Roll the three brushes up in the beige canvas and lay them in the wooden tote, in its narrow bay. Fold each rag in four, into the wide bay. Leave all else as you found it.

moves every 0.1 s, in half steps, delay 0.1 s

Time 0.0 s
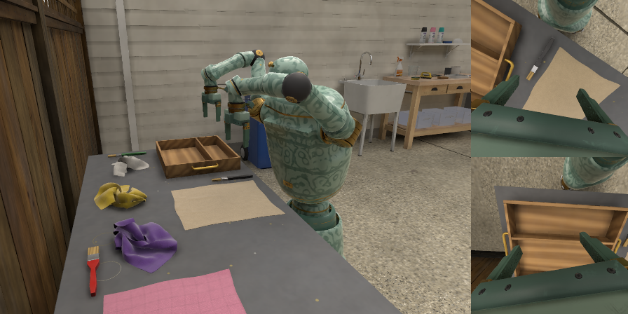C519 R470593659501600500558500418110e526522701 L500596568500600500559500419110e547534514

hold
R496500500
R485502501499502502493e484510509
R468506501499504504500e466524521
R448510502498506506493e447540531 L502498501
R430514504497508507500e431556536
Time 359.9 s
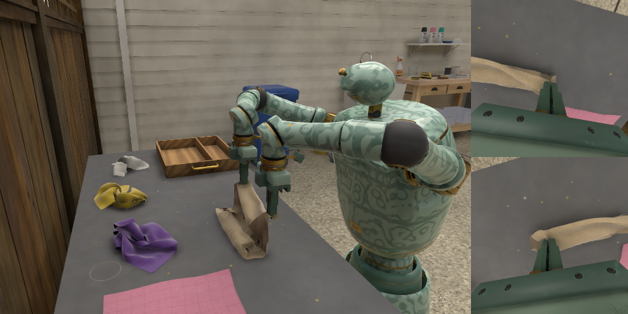C519 R505608497500600500533500406002e519553569 L523609448500600501533501406002e579546402

R459498491 L459496489
R459502491 L459502491
R459506489 L459506491
R459508489501500503500 L459510491
R459510491 L457510488
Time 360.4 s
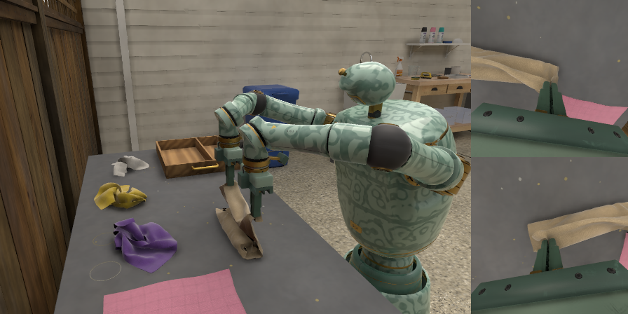C519 R494608494500600500533500406002e518555563 L512609445500600501533501406002e574549406

R459512489 L459510489
R461514490 L461512490
R463518490 L463518490
R467522492 L465522491
R469526492 L469526492
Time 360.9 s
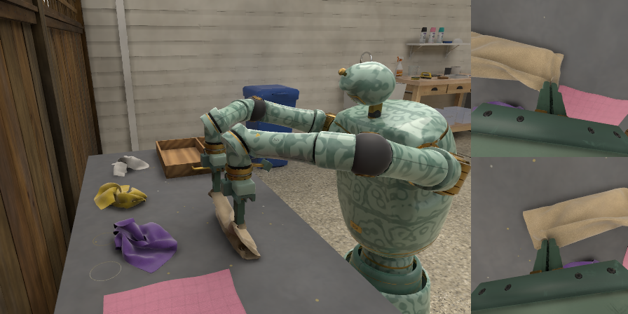C519 R483613491500600500533500406002e516561555 L500614441500600501533501406002e567556413

R471528493 L471528493
R473530492 L472530494
R477532493 L477532493
R482530496 L482532496
R486530497 L486530497
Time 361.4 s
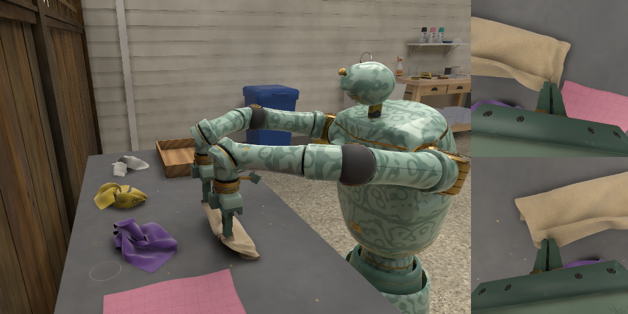C519 R477621489500600500533500406002e516566550 L494621439500600501533501406002e563562417

R490530498 L490530498
R492532499 L492530499
R494528498 L494528500
R494524498 L494522498
R496516500 L496516499
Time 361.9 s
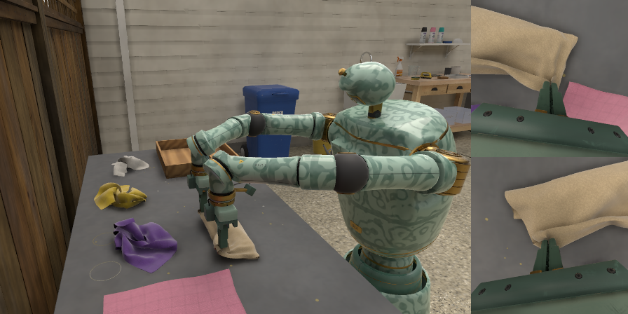C519 R474629488500600500533500406002e516572547 L491630439500600501533501406002e561568419

R497510501 L498510499
hold
L502500501
hold
hold
R502502501 L500502500
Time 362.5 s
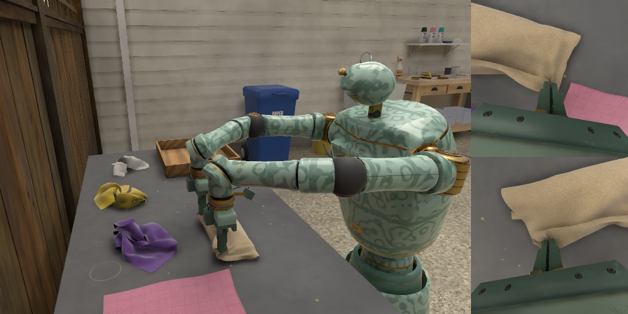C519 R473631488500600500533500406002e516573547 L491631439500600500533501406002e560569420

R502508501 L500508500
R501514498 L499514502
R501516498500500500510 L499516502500500500510
R501516498 L499516502
R500512500500500500513 L500510500498500499512
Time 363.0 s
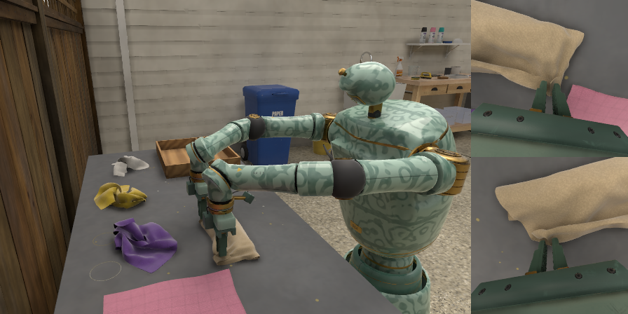C519 R473634488500600500533500406012e516574546 L490634439500600501533501406012e560571420

R500498500 L502496501
R502484501 L504484501
R504472501 L504474500
R506468502500500500503 L504468500500500500504
R508468501 L507468505
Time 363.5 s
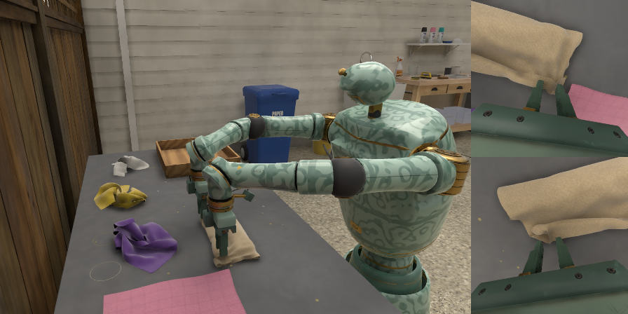C519 R473631488500600500533500406028e516574546 L490632439500600500533500406028e560570420

R511470498500500500513 L509470510500500500512
R521476495 L512476519
R530482490500500500513 L517484528500500500513
R535488487 L519490535e504480500
R535490487501500498506 L519490535500500500507e504480501
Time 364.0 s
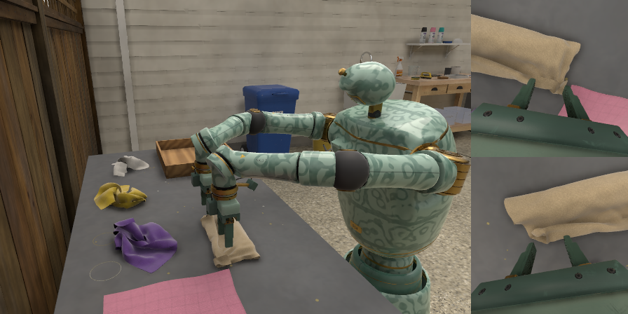C519 R478625486500600500533500406054e516570548 L493626443500600500533500406053e561566419

R530492490 L517492530e501486503
R522492493 L513492522
R512496496
hold
hold
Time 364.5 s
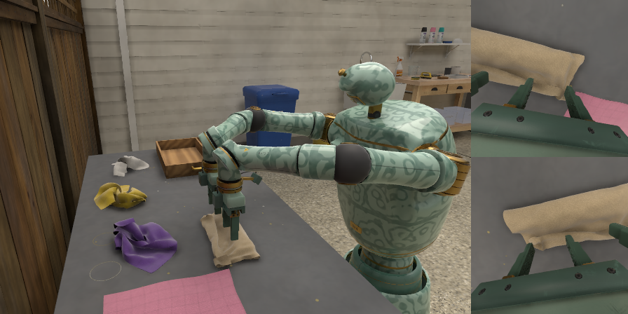C519 R484624484500600500533500406060e516568549 L496625449500600499533499406060e561563420

hold
R502502501 L501502503
R500506500 L499506502
R500510500 L500510500
R500510500 L500510500
R500510500499500502500 L500510500
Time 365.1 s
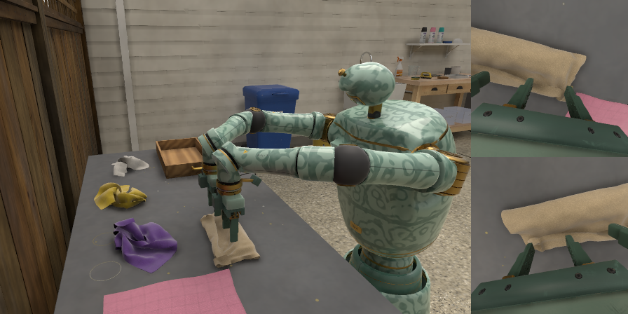C519 R483626484501600501533500406060e516569549 L496627449500600500533500406060e561564420

R500510500 L498510499
R500510500 L498510499502500501500
R500510500 L498510499
R500512500 L500510500
R500512500 L500510500
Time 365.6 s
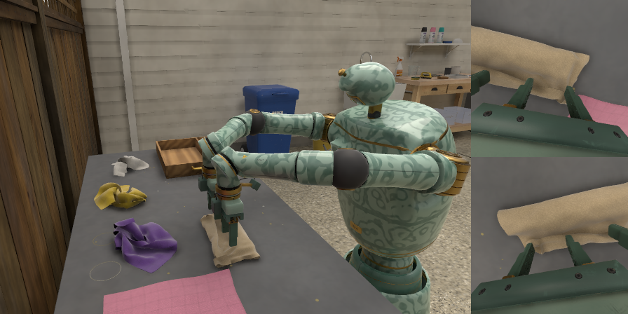C519 R483629484500600500533500406060e515570549 L495629449500600501533500406060e561565420

R500510500 L500510500
R500508500 L498510499
R500510500 L500510500
R500510500498500499500 L500510500
R500510500 L500510500
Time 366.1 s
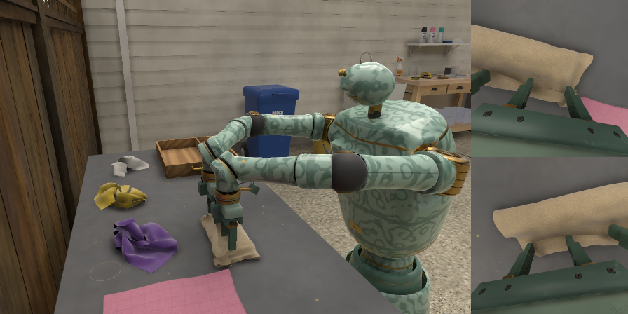C519 R483632484500600500533500406060e515572549 L495633449500600501533500406060e560567420

R500510500 L500510500
R500510500 L502510501
R500510500 L502510501
R502510501 L500510500
R502512501 L500510500
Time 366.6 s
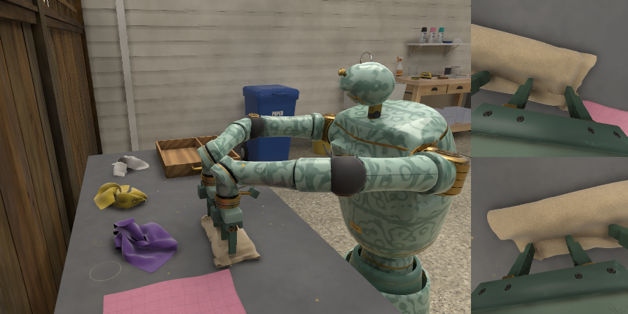C519 R482635484500600499533499406060e515574549 L495636449500600501533500406060e560569420

R500510500 L498510499
R496508499499500502500 L496508499
R491504496 L493504497499498502500
R489500496499500502500 L491500496
R491498496499500502500 L491498496499500502500
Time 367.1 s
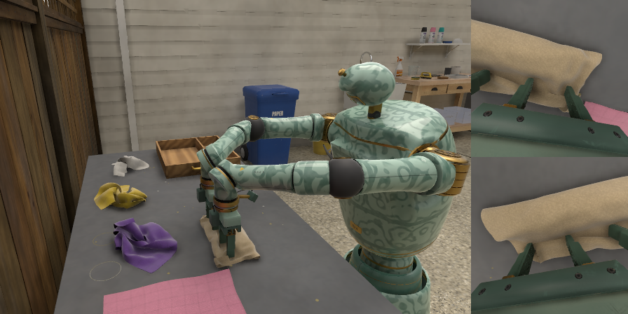C519 R481637483500600499533499406060e515576548 L493638448500600500534500406060e559571421

R490498498500500504500 L491498496
R488498498 L490498498499500504500
R489498496499500502500 L490498498
R491500496499500502500 L491498496499500504500
R491500496499500504500 L491498496
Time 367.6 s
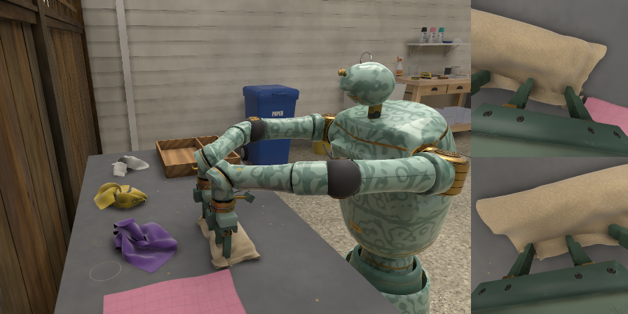C519 R478637482498600499533500406060e515576546 L490638447498600500533500406060e559572423

R488498498 L489498496499500502500
R489498496 L489498496499500502500
R489498496499500504500 L491500496499500504500
R491498496 L490500498
R489498496498500506500 L488498498499500504500
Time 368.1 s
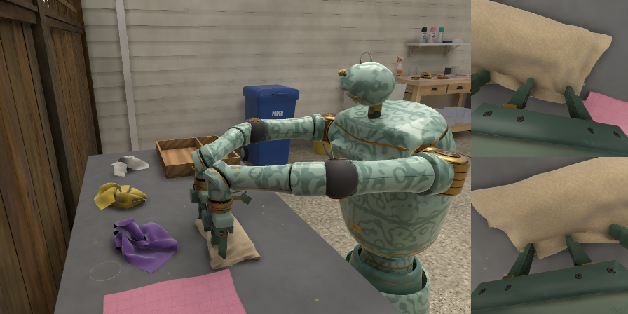C519 R475637481495600498533500406060e516577544 L487638446496600499533500406060e558573424

R489500496 L488498498498500506500
R489500496498500506500 L489498496498500506500
R489498496498500506500 L489498494500500506500
R488498498498500506500 L489498496498500506500
R488498498498500506500 L487498495498500506500
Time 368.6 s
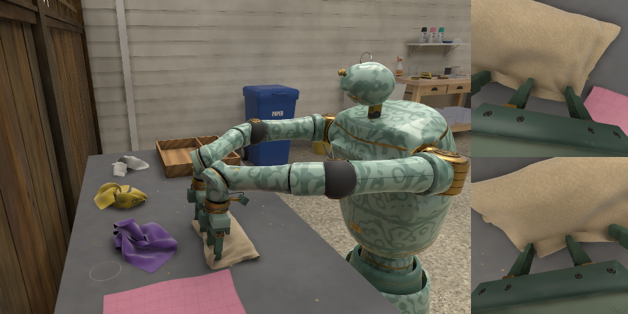C519 R472637480491600496533499406060e516578543 L484638445491600498533501406060e558574426

R488498498497500507500 L488498498498500506500
R489498496497500507500 L488498498497500507500
R489498496500500506500 L489498496497500507500
R489498496500500506500 L489498496500500506500
R489498496498500506500 L489498496498500506500
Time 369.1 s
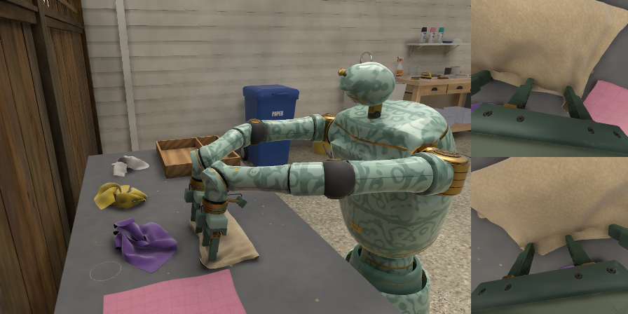C519 R468637479485599495533500406060e516578542 L480638444486599495533500406060e557574426

R489498496498500506500 L488498498498500506500
R488498498498500506500 L488496498498500506500
R489498496498500506500 L489498496498500506500
R489498496497500507500 L489498496498500506500
R491498496 L489498496500500506500
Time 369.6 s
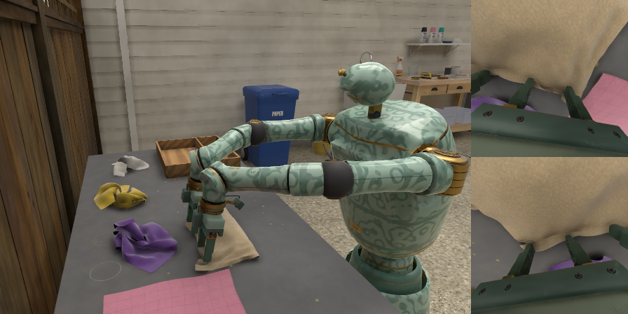C519 R465637478480598493533500406060e516578542 L477637443481598493533500406060e557575428

R494498500499500504500 L493498497
L498498499499500502500
hold
hold
hold
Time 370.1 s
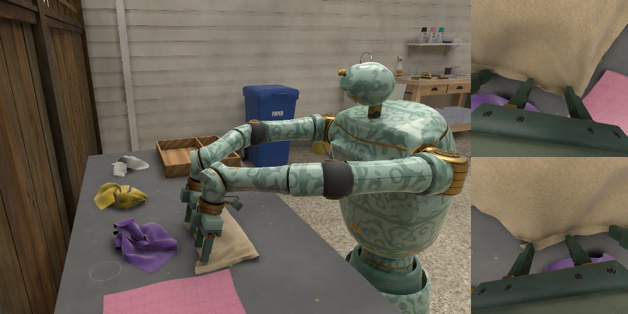C519 R464637478479597492533500406060e516578542 L476637442479598493533500406060e557575428

R502494501500498500500 L503494499500502500500
R505488504503494499500 L506488500499506497500
R508476507504490495500 L511476500500512496500
R509468510505486493500 L515468501498516493500e503478499
R510464512507480494500 L517462500499520491500
R514464514507476494503 L519462505499524491500
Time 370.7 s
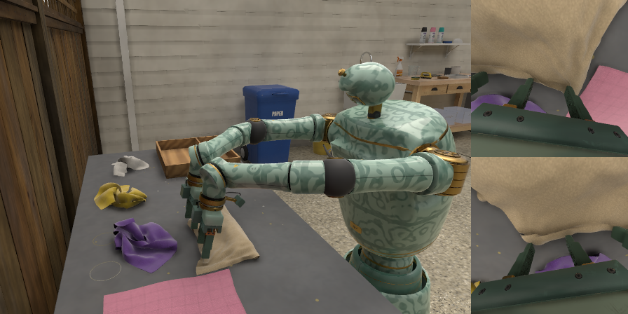C519 R465633479482598493539501408060e516576542 L478633442482598494526499403060e557572426

R517470513507470494500 L521468506499530491500
R520478510507468494500 L522478508498532493504
R523488507506464496500 L522488510498536495500
R525492507505462498503e497492518 L520492514498538495500
R525496507503462497500 L522494515498538495500
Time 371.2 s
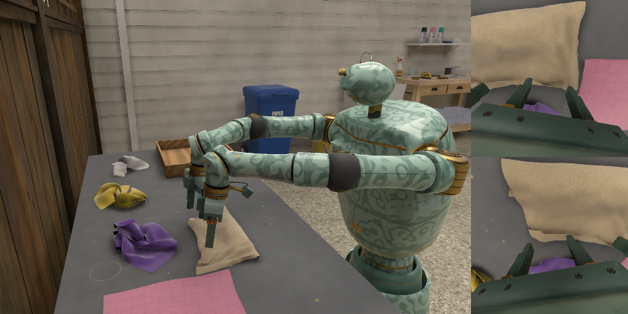C519 R469626482488599495563504422063e516574545 L483627444487599497499497400064e559569424

R525496507503462497500 L522494515498538495504
R524496505503462497500 L523496513498538495500
R524494505503464497504 L520496514500536496500
R525496507503462497500 L522496515500538496500
R525496507503462497500 L522496515500538496504
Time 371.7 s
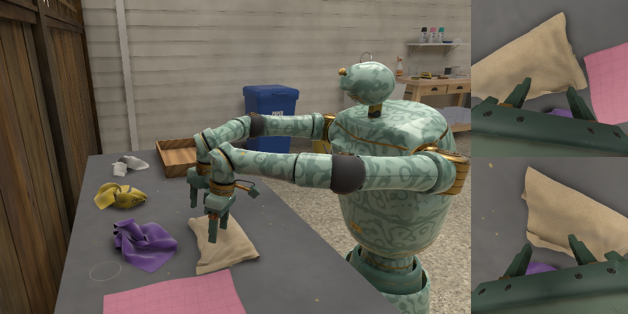C519 R475625483492600495586504449070e515573550 L488626448490600499465496406068e560568421

R523496507503462497500 L522496515500538496500
R524494505504462500504 L523496513497538497500
R525494507504462500500 L523496513497538497500e503494493
R525494507503462497500 L523494513498538495504
R525496507503462497500 L522494515500538496500
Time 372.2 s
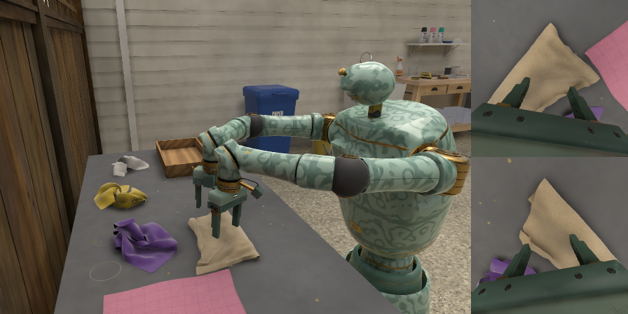C519 R482625485495600496598504481074e514574553 L493625451494600501435496424072e561568418

R524496505503462497504 L522494515500538496500
R525494507505462498500 L523496513498538495500
R523494507503464497500 L521496512497536497503
R521496506503466499500 L519496512499534497500
R519498505503472499500 L518496509499528497500
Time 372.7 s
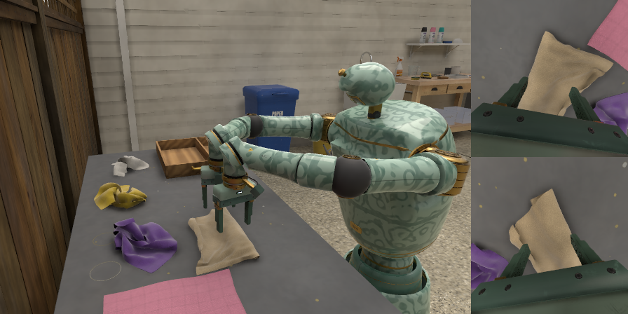C519 R488623487499600498598501519078e514576556 L499624455498600500411498454079e562569416

R516498504503480499500 L512496507499520497500
R509498504503486499503 L509496505501514498500
L505498504
hold
hold
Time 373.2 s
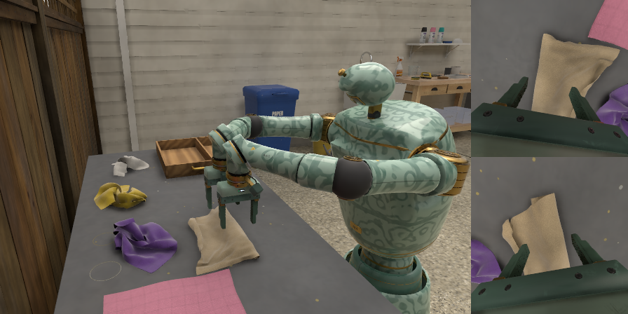C519 R490623488500600500594500533081e514576556 L501623457500600501405500467079e562569416

hold
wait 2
R502504501 L502506501498500499500
R502512501500500500497 L502514501
R504522501 L504524501
R504526501 L504530501
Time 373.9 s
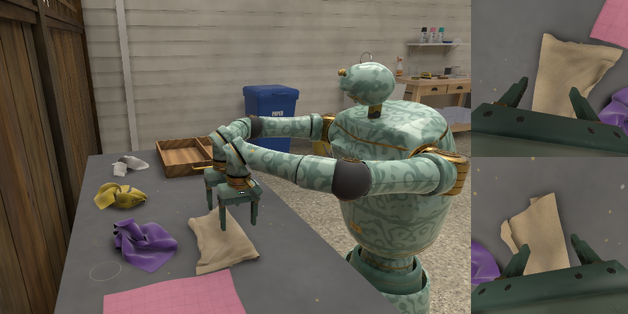C519 R490625488500600500595500533078e514577556 L502625457500600500406500467079e561570417

R504524501 L504526501
R504518501 L502520501
R502508501
hold
L502498501
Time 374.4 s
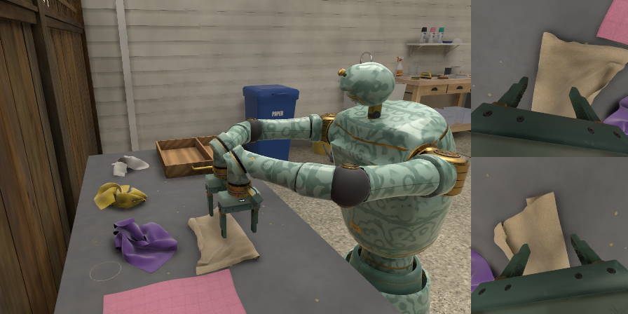C519 R491630488500600500595500533078e514580557 L502631457500600500406500467079e561574416

hold
R502500501
R502502501 L502502501
R500504500 L502504501
R500506500 L500506500
R502508501 L500508500
R502508501 L502508501
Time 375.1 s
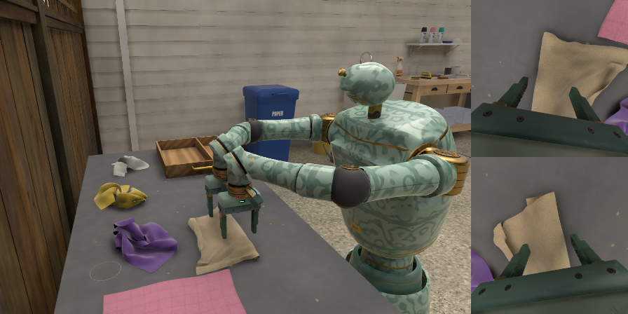C519 R491631488500600500595500533078e514581557 L502632457500600500406500467079e561574416

R502508501 L502508501
R500508500 L502508501
R500510500 L502510501
R502510501 L500510500
R502510501 L500508500
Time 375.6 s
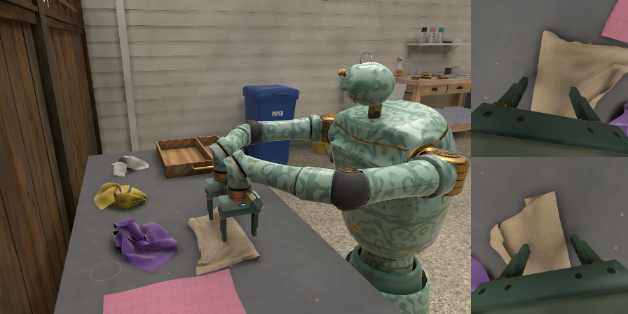C519 R491634488500600500594500533078e514582557 L502634457500600500406500467079e561576416

R501510503 L502508501
R501508503 L502508501
R502508501500498500500 L502510501
R500508500 L502508501
R500508500 L500506500
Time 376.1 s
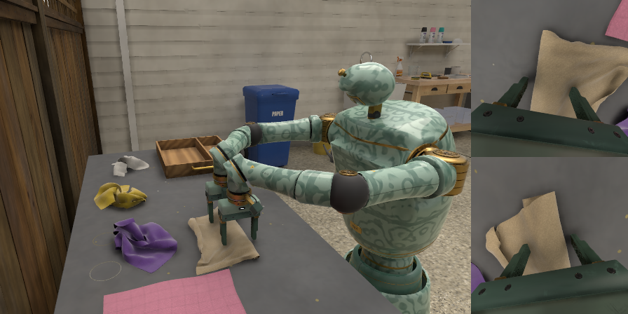C519 R491637488500600500594500533078e514584557 L502637457500600500406500467079e561578416

L500504500
R502502501
hold
hold
hold
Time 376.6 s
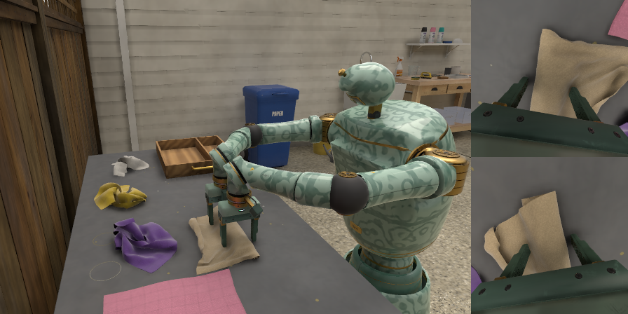C519 R491638488500600500594500534078e514585557 L502638457500600500406500467079e561578416

R502498501500500500496 L503500499500500500496
hold
R500498500500500500495
L500498500500500500496
hold
hold
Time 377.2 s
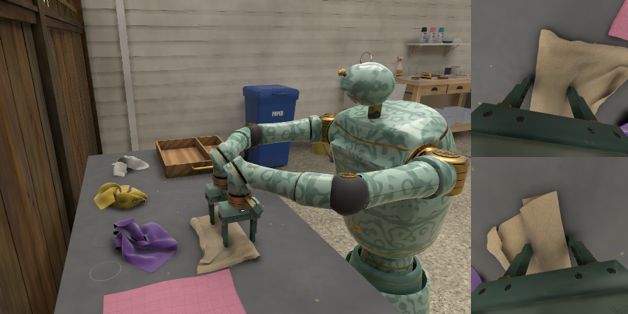C519 R491638488500600500594500534069e514585557 L502639457500600500406500467071e561578416

hold
R503500499500500500496 L502498501499500502496
hold
R502498501500500500495 L502498501500500500496
hold
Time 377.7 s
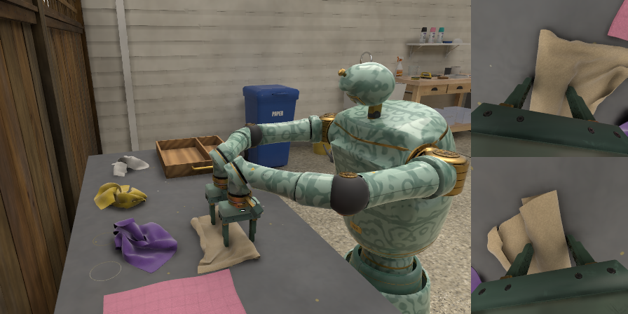C519 R491638488500600500594500534060e514585557 L502638457500600500406500467063e561578416

L501500503500500500497
hold
R502500501500500500496 L502498501500500500496
hold
R502498501500500500496 L500498500500500500496
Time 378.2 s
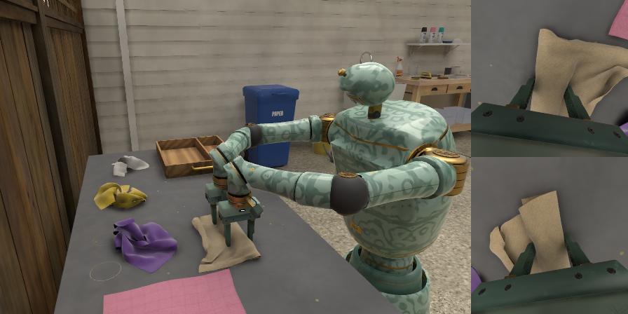C519 R491638488500600500594500534056e514585557 L502639457500600500406500467056e561578416

hold
R500498500500500500497 L502500501500500500497
hold
hold
L500498500
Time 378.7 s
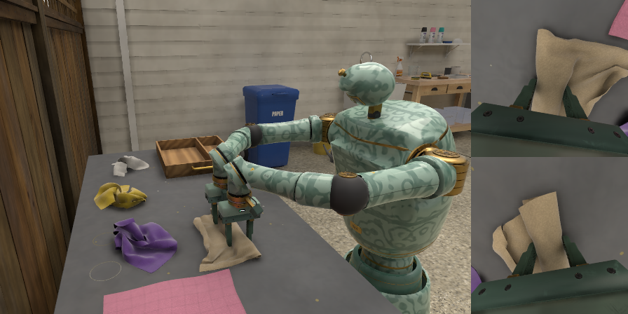C519 R491638488500600500594500534049e514585557 L502639457500600500406500467049e561578416

R502500501500500500496 L500498500500500500496
hold
R502498501500500500496 L502498501500500500496
hold
R504500500500500500496
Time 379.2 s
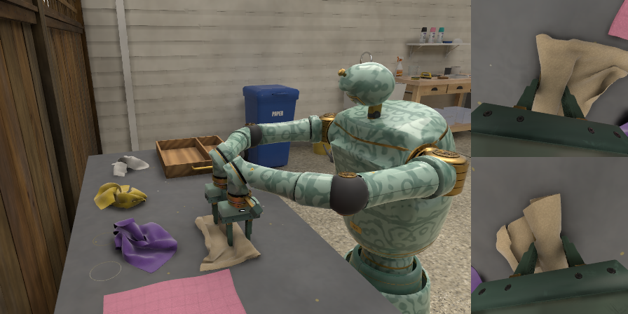C519 R490638488500600500594500534045e514585557 L502639457500600500406500467043e561578416

hold
R503498499
hold
R500498500500502500496
R502498501500500500506 L502498501500500500496
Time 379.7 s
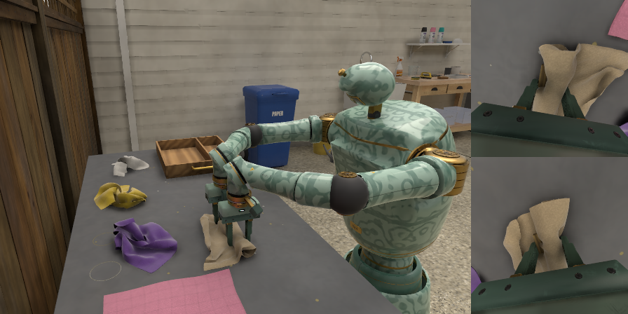C519 R491638488500600500594499533043e514585557 L502639457500600500406500467043e561578416

hold
R500498500 L504498501500500500500
hold
L505500504501502498496
R500498500499502502506 L503500503501502498506
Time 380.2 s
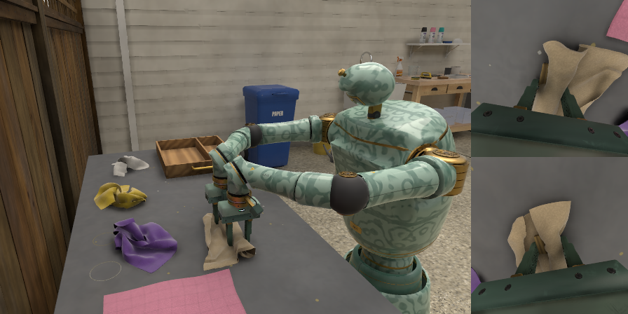C519 R491638488501600501594499534043e514585557 L502638457499600499406499466042e561578416

R500498500499502502506
hold
hold
L505500504501500498506
L505500504500500500500
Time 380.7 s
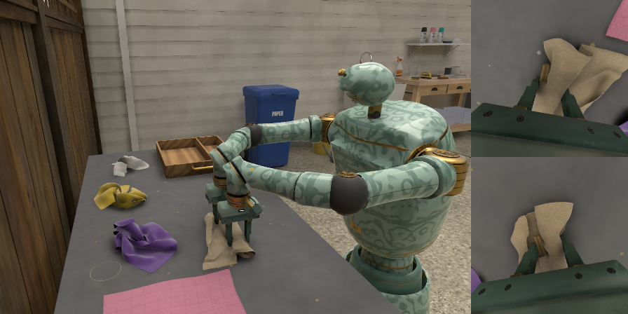C519 R491638488500600500594500533044e514585557 L501638456500600499406500467042e561578416

R503498499498500499506 L505500504499500502506
hold
hold
R503496497500500500506
R501498498500502500500
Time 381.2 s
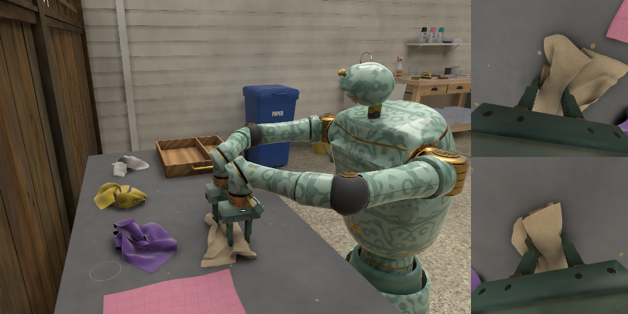C519 R491638489500600500594500534043e514585557 L502639457498600498406498466040e561578415

hold
hold
hold
L502498505503502499506
hold
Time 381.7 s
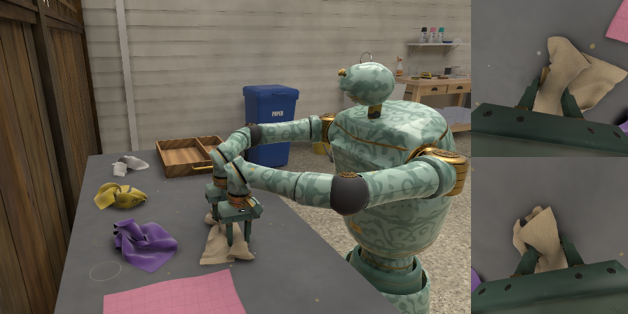C519 R491638489500600500594500534044e514585557 L502639457499600499406499466040e561578416

hold
hold
hold
hold
hold
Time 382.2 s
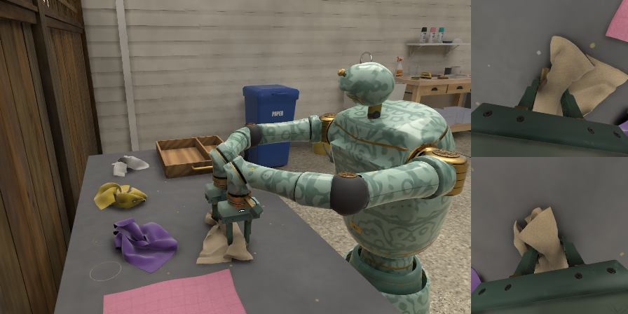C519 R491638489500600500594500534045e514585557 L501638456499600499406498466041e561578416

hold
hold
hold
hold
hold
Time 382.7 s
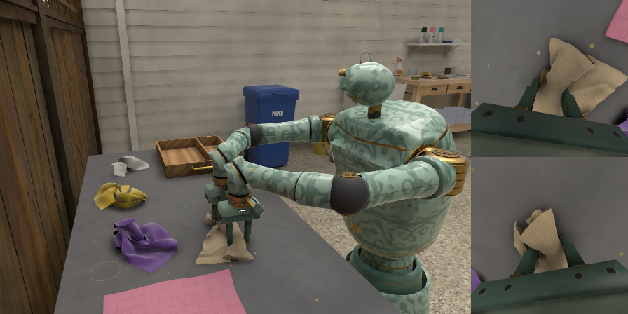C519 R491638489500600500594500534045e514585557 L501639456499600499406499466040e561578416

hold
hold
R503498499500502500506
hold
R501498498 L503500503
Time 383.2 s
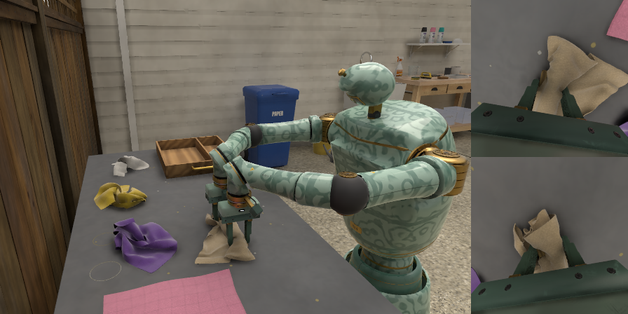C519 R491638489500600501594499534045e514585557 L501638456499600499406499466041e561578416

hold
L505498504500500500500
hold
hold
L510506502498494495506
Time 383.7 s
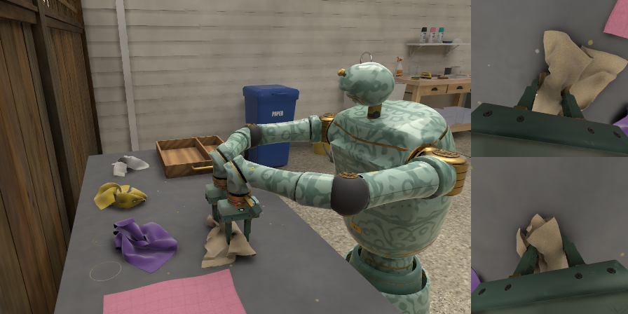C519 R491639488500600500594500534046e514585557 L501638457498600502405499469042e561578415

L508504501495498496506
L505500504499502497506
hold
hold
hold
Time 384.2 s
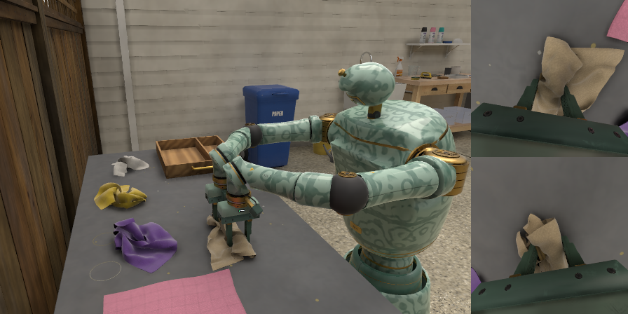C519 R491638488500600500594499533045e514585557 L502639457500600499406500466042e561578416

hold
hold
hold
R500498500497500501506
hold
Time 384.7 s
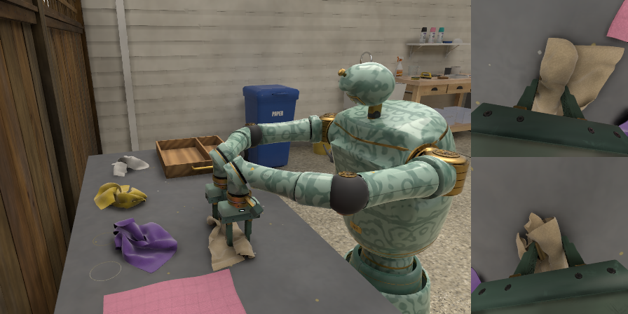C519 R491638488500600500594500534045e514585557 L502638457500600499406499466042e561578416

R500498500500502500500
hold
hold
R500500500499502502506
hold
